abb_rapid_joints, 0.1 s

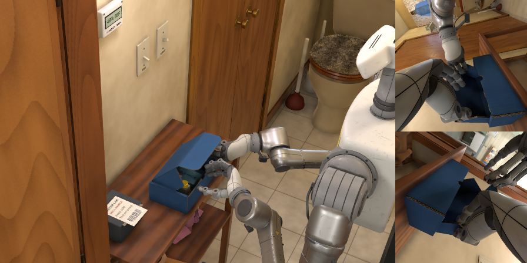R joints -2 25 -35 119 -3 -17 -62, 573 -119 119, 99 -3 -13, 4 100 4, 0, tips 16 38 134, 23 51 134, 7 53 135, -11 55 130. L joints -1 26 -51 127 -27 -32 -25, 488 37 131, 93 -1 -36, -7 97 -21, 50, tips 13 -15 134, 25 -81 135, 7 -81 135, -11 -81 131. Torso joints 784. Base. Camera -70 1306 1426, 33 -71 -62, -88 -46 5
T_ROB_R: MoveAbsJ [-2.4,25.1,-35.2,119.1,-3.1,-17.2,-61.6], vmax, fine, tool0;
T_ROB_R: g_MoveTo 0.0;
T_ROB_R: Set_thumb [16.4,37.5,134.1];
T_ROB_R: Set_index [23.4,51.2,133.7];
T_ROB_R: Set_middle [7.1,52.8,135.1];
T_ROB_R: Set_ring [-11.3,54.7,130.3];
T_ROB_L: MoveAbsJ [-1.5,26.1,-51.4,127.2,-27.5,-31.7,-25.5], vmax, fine, tool0;
T_ROB_L: g_MoveTo 49.9;
T_ROB_L: Set_thumb [12.8,-15.3,134.0];
T_ROB_L: Set_index [24.7,-81.3,135.4];
T_ROB_L: Set_middle [6.6,-81.5,135.2];
T_ROB_L: Set_ring [-11.2,-81.4,131.1];
Set_torso [784.4];
Set_base [0.0,0.0,0.0];

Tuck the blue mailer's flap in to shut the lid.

T_ROB_R: MoveAbsJ [-2.3,25.2,-35.2,119.0,-3.0,-17.2,-61.5], vmax, fine, tool0;
T_ROB_R: Set_thumb [12.4,54.3,128.2];
T_ROB_R: Set_index [21.9,41.7,128.6];
T_ROB_R: Set_middle [6.1,45.9,131.5];
T_ROB_R: Set_ring [-11.3,54.1,130.1];
T_ROB_L: MoveAbsJ [2.4,25.1,-52.4,134.4,-17.0,-42.4,-19.8], vmax, fine, tool0;
T_ROB_L: g_MoveTo 69.2;
T_ROB_L: Set_thumb [10.8,-4.3,134.0];
T_ROB_L: Set_index [24.7,-92.3,135.4];
T_ROB_L: Set_middle [6.6,-92.6,135.2];
T_ROB_L: Set_ring [-11.1,-93.5,131.1];
Set_base [0.1,-0.1,0.0];
